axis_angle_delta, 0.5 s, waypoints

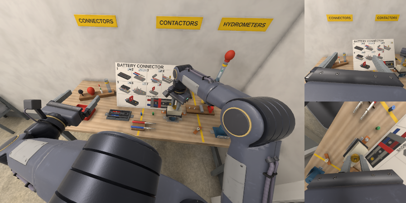R 500 59 120, 1 0 -100, 50 87 0, 27. L 248 403 306, 98 20 -9, 19 -98 -10, 110. Base. Head 21 46. Camera 48 30 609, 65 25 -72, 36 -93 0

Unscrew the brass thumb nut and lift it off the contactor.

right position: -0.2 0.0 0.0; rotation: 0.00 0.01 1.00 67.7; gripper: 2.2
left position: 0.0 0.0 0.0; rotation: 0.95 -0.16 0.25 0.1
base: 0.0 0.0 0.0
head: 0.1 0.0
